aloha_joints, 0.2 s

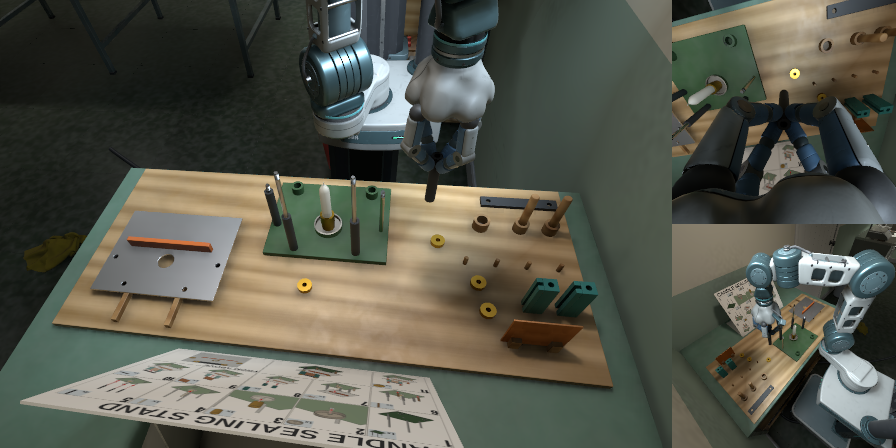R joints 15 -49 -5 101 1 83 4, 474 128 1090, 1 0 -100, 87 50 1, 11, tips 0 -16 157, 15 0 157, 0 15 157, -15 0 157. Torso joints 572. Base. Camera 927 31 1500, -61 -9 -78, -7 100 -6
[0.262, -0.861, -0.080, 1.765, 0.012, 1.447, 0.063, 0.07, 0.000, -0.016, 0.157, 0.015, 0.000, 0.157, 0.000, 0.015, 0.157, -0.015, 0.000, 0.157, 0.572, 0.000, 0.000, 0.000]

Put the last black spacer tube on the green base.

[0.378, -0.912, -0.145, 1.780, 0.062, 1.506, -0.017, 0.00, 0.000, -0.004, 0.151, 0.000, 0.000, 0.148, 0.000, -0.003, 0.147, 0.003, 0.000, 0.147, 0.573, 0.000, 0.000, 0.000]
